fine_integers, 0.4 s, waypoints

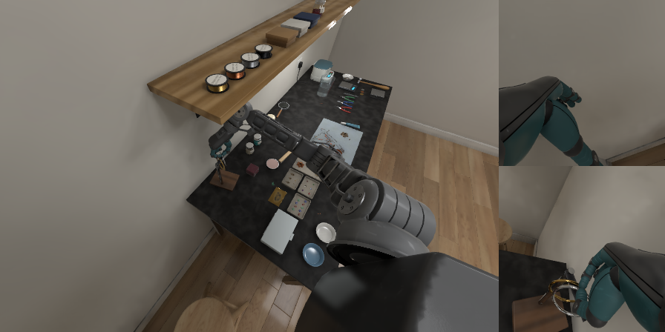R 514 -410 197, 5 5 -100, 56 83 7, 0, tips 18 37 107, 20 52 108, 7 45 63, -10 43 56. L 541 293 257, 1 1 -100, -100 -2 -1, 96, tips 15 12 123, 21 -106 124, 4 -106 125, -13 -107 122. Base. Head -63 55. Camera 193 -64 773, 26 -51 -82, -89 -46 0
51438,-40994,19656,9138,29736,1025,0,1823,3674,10705,1988,5215,10838,662,4535,6263,-996,4281,5570,54109,29262,25722,-22332,21982,-12,9600,1504,1198,12309,2110,-10565,12424,396,-10618,12530,-1256,-10690,12154,0,0,0,-10912,9617

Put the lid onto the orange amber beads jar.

50967,-41354,21130,9120,29690,929,1112,1723,2774,10705,1688,6515,10838,662,4435,6863,-996,4181,6070,51599,23929,24135,-22591,21699,-15,9600,1502,1195,12310,2112,-10563,12425,396,-10616,12531,-1257,-10691,12154,-9,1,0,-10912,9616
